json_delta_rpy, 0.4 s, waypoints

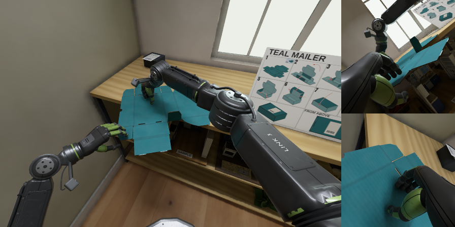R 663 88 878, 0 2 -100, 85 53 1, 43, tips 15 18 125, 21 76 125, 4 77 125, -12 77 122, -27 79 109. L 422 183 863, 47 -52 -72, -48 53 -70, 40, tips 15 -19 124, 21 -74 125, 4 -75 125, -12 -75 122, -28 -77 109. Base. Camera 101 -2 1312, 72 -3 -69, -4 -100 0

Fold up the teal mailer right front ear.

{"right": {"position": {"x": 0.2, "y": -1.6, "z": -13.3}, "rotation": {"roll": -0.1, "pitch": -0.4, "yaw": -0.2}, "grip": 0.51, "thumb": {"thumb_x": 0.5, "thumb_y": -5.9, "thumb_z": -0.2}, "index": {"index_x": 0.0, "index_y": 0.1, "index_z": 0.0}, "middle": {"middle_x": 0.0, "middle_y": 0.1, "middle_z": 0.0}, "ring": {"ring_x": 0.0, "ring_y": 0.2, "ring_z": 0.0}, "little": {"little_x": 0.1, "little_y": 0.2, "little_z": 0.0}}, "left": {"position": {"x": 22.6, "y": -23.6, "z": 10.9}, "rotation": {"roll": 0.1, "pitch": 0.0, "yaw": 0.0}, "thumb": {"thumb_x": -0.2, "thumb_y": 0.0, "thumb_z": -0.2}, "index": {"index_x": 0.0, "index_y": 0.5, "index_z": 0.1}, "ring": {"ring_x": 0.0, "ring_y": -0.2, "ring_z": 0.0}, "little": {"little_x": 0.1, "little_y": 0.1, "little_z": 0.0}}}
